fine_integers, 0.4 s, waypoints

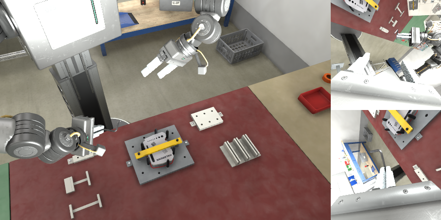R 435 -121 224, -35 65 -68, 47 -50 -73, 4. L 454 98 367, -34 -66 -67, 15 -74 65, 88. Camera 914 -244 911, -47 40 -79, 63 78 2
43545,-12109,22413,-21897,-7609,1611,420,45366,9765,36659,23615,226,-4823,8838

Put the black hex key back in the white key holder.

44181,-13881,19326,-25289,-2369,2020,22,45401,10422,36777,23612,221,-4810,8838
